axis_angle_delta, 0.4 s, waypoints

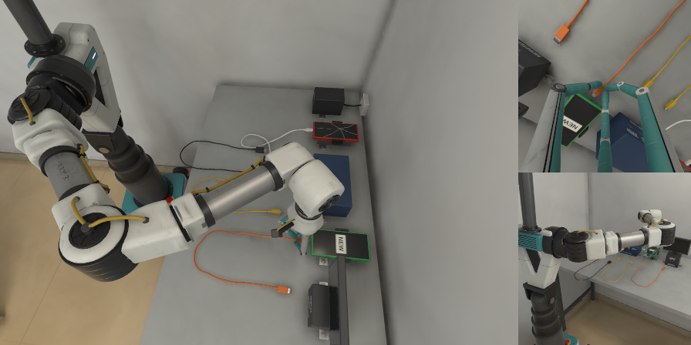R 636 -414 50, -5 2 -100, -4 100 2, 6, tips 0 -12 199, 2 5 199, -9 7 198. Base. Camera 553 -658 781, -1 54 -84, 100 -3 -3

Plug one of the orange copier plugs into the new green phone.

position: 0.5 -0.2 -0.2; rotation: 0.02 0.02 1.00 4.1; gripper: 0.0; thumb: 0.0 0.9 -0.3; index: -0.7 -0.8 -0.4; middle: 0.6 -0.5 -0.2
base: 0.0 0.0 0.0
